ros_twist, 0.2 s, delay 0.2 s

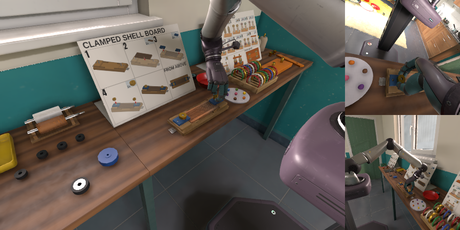R 470 -71 54, 0 0 -100, -89 45 -1, 19, tips 15 31 124, 23 63 125, 6 65 125, -10 43 56, -22 41 51. Base. Camera 125 453 446, 59 -50 -64, -63 -77 2

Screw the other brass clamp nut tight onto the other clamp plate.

twist: {linear: {x: 0.000, y: 0.000, z: 0.000}, angular: {x: 0.00, y: 0.00, z: 0.00}}
gripper: {position: 0.031}
thumb: {thumb_x: 0.000, thumb_y: -0.030, thumb_z: 0.002}
index: {index_x: 0.001, index_y: 0.030, index_z: 0.001}
middle: {middle_x: 0.000, middle_y: 0.029, middle_z: 0.001}
ring: {ring_x: 0.001, ring_y: -0.002, ring_z: 0.008}
little: {little_x: 0.002, little_y: -0.003, little_z: 0.010}
cmd_vel: {linear: {x: 0.000, y: 0.000}, angular: {z: 0.00}}
